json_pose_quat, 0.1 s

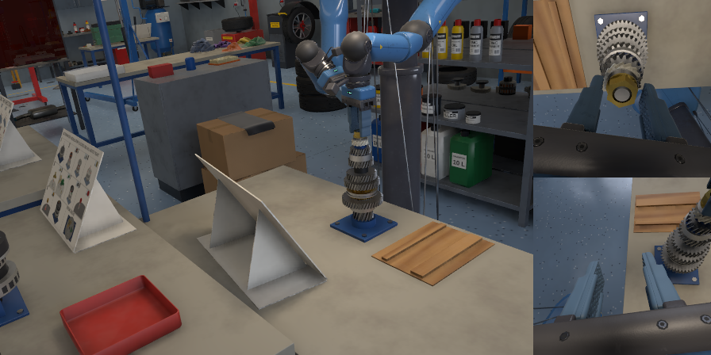R 488 -76 335, 29 71 -64, 92 -38 0, 45. L 670 -32 297, 0 0 -100, -74 -67 0, 43. Base. Camera 1940 200 695, -86 -35 -37, -34 94 -11
{"right": {"position": [0.488, -0.076, 0.335], "rotation": [0.235, -0.754, -0.503, -0.352], "gripper": 0.045}, "left": {"position": [0.670, -0.032, 0.297], "rotation": [0.001, -0.915, 0.404, 0.002], "gripper": 0.043}, "base": [0.000, 0.000, 0.000]}

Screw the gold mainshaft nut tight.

{"right": {"rotation": [0.234, -0.754, -0.503, -0.352]}, "left": {"rotation": [0.001, -0.914, 0.405, 0.002], "gripper": 0.021}}
